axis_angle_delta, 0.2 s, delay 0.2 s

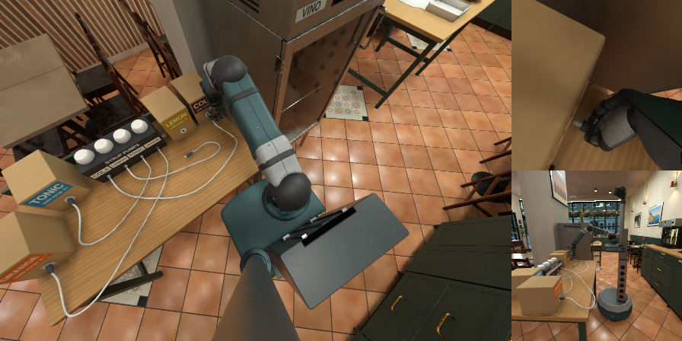R 692 30 855, 18 59 -78, -6 -79 -61, 13, tips 15 32 124, 24 61 125, 6 60 125. Base. Camera -9 144 1644, 34 -20 -92, -50 -87 0

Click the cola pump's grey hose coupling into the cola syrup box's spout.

position: 1.1 0.2 0.1; rotation: 0.67 -0.71 -0.22 0.2; gripper: 0.0; thumb: 0.2 1.2 -0.3; index: -0.1 -0.6 -0.2; middle: 0.0 -0.6 -0.2
base: 0.0 0.0 0.0
